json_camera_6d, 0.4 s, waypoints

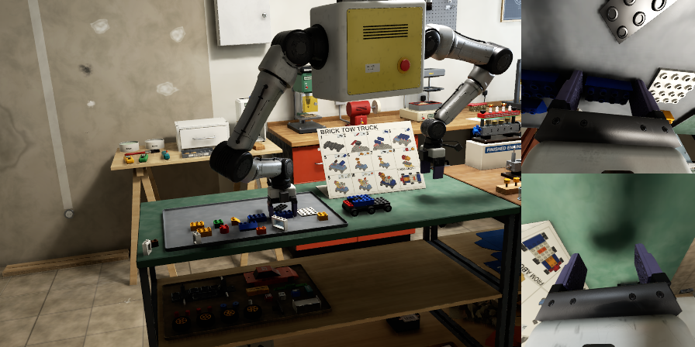R 662 -3 1849, 6 96 26, 22 24 -95, 77. L 81 147 1746, 6 96 26, 98 -11 16, 74. Camera 1436, -6 -96 -26
{"right": {"position": [0.662, -0.003, 1.849], "rotation": [0.974, -0.111, 0.198, 0.220, 0.241, -0.945], "gripper": 0.077}, "left": {"position": [0.081, 0.147, 1.746], "rotation": [-0.183, -0.245, 0.952, 0.981, -0.108, 0.161], "gripper": 0.074}}

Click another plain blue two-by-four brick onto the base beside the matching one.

{"right": {"position": [0.662, -0.003, 1.849], "rotation": [0.974, -0.111, 0.198, 0.220, 0.241, -0.945], "gripper": 0.077}, "left": {"position": [0.081, 0.147, 1.746], "rotation": [-0.187, -0.245, 0.951, 0.980, -0.109, 0.165], "gripper": 0.034}}
